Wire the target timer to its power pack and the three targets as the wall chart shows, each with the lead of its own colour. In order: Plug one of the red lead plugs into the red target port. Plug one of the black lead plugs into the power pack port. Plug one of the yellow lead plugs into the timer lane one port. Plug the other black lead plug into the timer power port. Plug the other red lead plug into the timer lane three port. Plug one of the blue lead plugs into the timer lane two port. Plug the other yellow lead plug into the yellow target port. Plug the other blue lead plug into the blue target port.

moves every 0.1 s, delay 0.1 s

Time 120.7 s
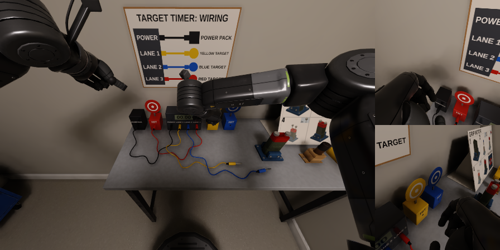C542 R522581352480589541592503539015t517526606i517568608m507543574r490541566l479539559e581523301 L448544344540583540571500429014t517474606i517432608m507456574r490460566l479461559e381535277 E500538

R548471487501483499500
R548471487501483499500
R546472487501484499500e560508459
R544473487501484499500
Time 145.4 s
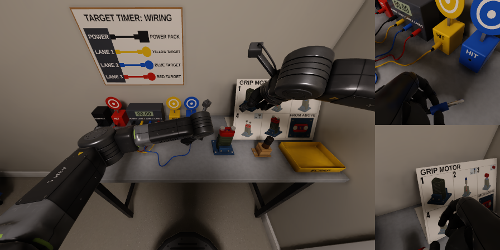C542 R551563344466588533571500571015t517526606i517568608m507543574r490541566l479539559e619527273 L510615353542587528586472458002t518466606i519442608m507456564r490458557l478458551e437576309 E500538

L490502517498485497500
L493501512498489498500
L496500506499493499500
L498499502
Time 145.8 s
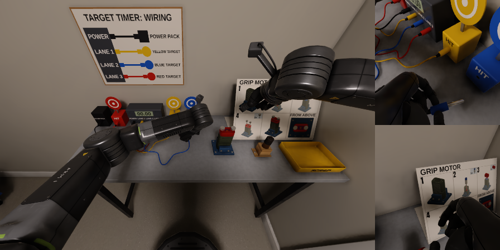C542 R551563344466588533571500571015t517526606i517568608m507543574r490541566l479539559e618527273 L506616361538586533592468478002t518466606i519442608m507456564r490458557l478458551e440576309 E500538

hold
hold
L499499502500497500500
L499500505500492500500
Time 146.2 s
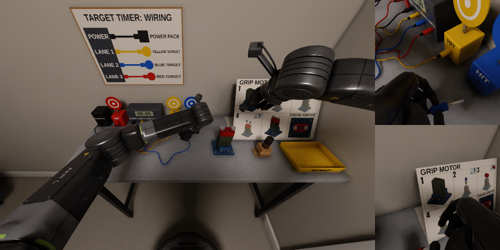C542 R551563344466588533571500571015t517526606i517568608m507543574r490541566l479539559e619527273 L506616361537586534593467481002t518466606i519442608m507456564r490458557l478458551e441576309 E500538

L500502510499487500500
L500503513498483500500
L500503514498484500500e525489502
L500502514499486500500e521484502
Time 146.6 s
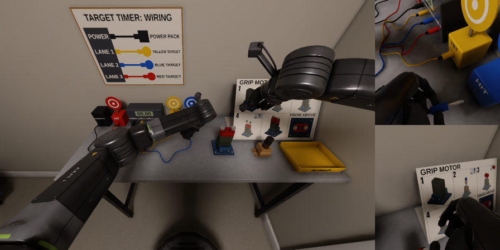C542 R551563344466588533571500571015t517526606i517568608m507543574r490541566l479539559e619527273 L506618366531587538594467499002t518466606i519442608m507456564r490458557l478458551e447576309 E500538

L499500513500491500500e515485502
L499499509t501498499i501505497e510490501
L498498505
L499498501
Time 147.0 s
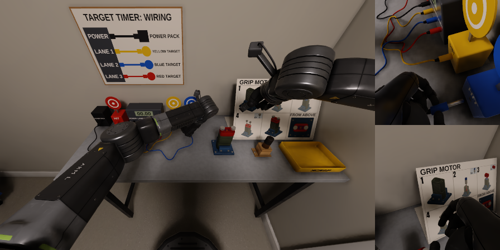C542 R551563344466588533571500571015t517526606i517568608m507543574r490541566l479539559e618527273 L505618371526587541594467509002t518466606i519443607m507456564r490458557l478458551e454570309 E500538

hold
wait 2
L499499500501501500500
L499498502501503500500e499496501
L499498504501504500500e499493501
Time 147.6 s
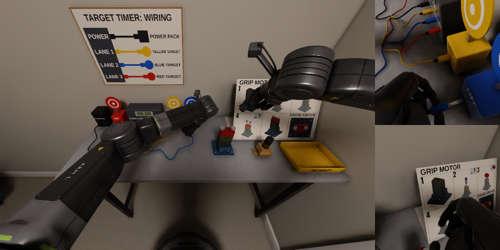C542 R551563344466588533571500571015t517526606i517568608m507543574r490541566l479539559e618527273 L506618371527587541594467509002t518466606i519443607m507456564r490458557l478458551e454571309 E500538

L499498505e501492501
L499499506e504494501
L500499505
L500498505
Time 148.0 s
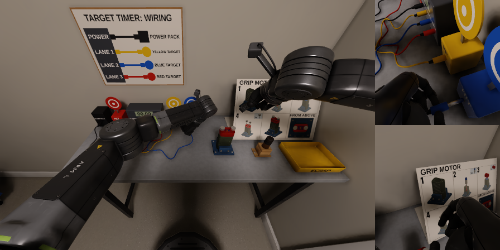C542 R551564344466588533571500571015t517526606i517568608m507543574r490541566l479539559e618527273 L506618374528587541594467505002t518466606i519443607m507456564r490458557l478458551e454568310 E500538

L499498505
L498498504
hold
hold
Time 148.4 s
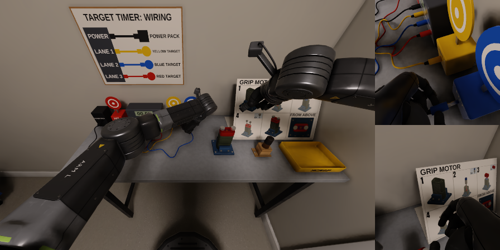C542 R551563344466588533571500571015t517526606i517568608m507543574r490541566l479539559e618527273 L506618376528587540594467505002t518466606i519443607m507456564r490458557l478458551e455567310 E500538

Lt500496499
Lt500495498i501506497
L499499500t500493497i501509496
L499499502t502486493i503514492l500500501
